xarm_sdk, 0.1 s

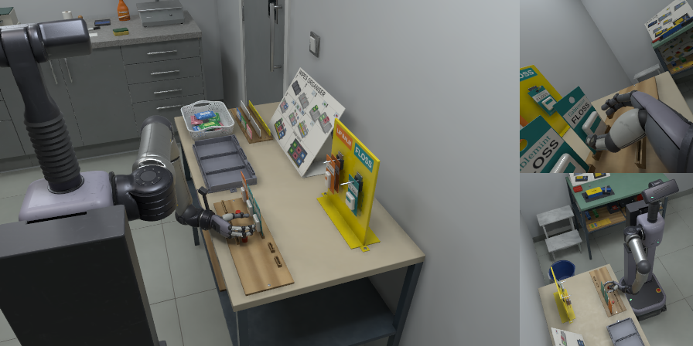R 241 -414 890, 5 -100 -8, -100 -5 0, 47, tips 13 10 104, 20 69 105, 5 70 105, -8 34 56. Base. Camera -706 -210 1744, 80 -20 -57, -26 -97 -1
arm.set_servo_cartesian([241.2, -414.0, 889.6, -178.3, -85.3, -88.7])
arm.set_gripper_position(500)
arm.move_thumb(12.6, 9.5, 104.4)
arm.move_index(19.8, 69.3, 105.1)
arm.move_middle(5.4, 69.8, 105.2)
arm.move_ring(-8.2, 33.8, 55.6)
base.move(0.0, 0.0, 0.0)

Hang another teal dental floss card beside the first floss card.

arm.set_servo_cartesian([241.6, -421.1, 888.8, -178.8, -85.3, -88.2])
arm.set_gripper_position(504)
arm.move_thumb(12.7, 9.3, 104.4)
arm.move_index(19.7, 68.9, 105.1)
arm.move_middle(5.4, 70.2, 105.2)
arm.move_ring(-8.2, 33.6, 56.0)
base.move(0.0, -0.1, 0.0)
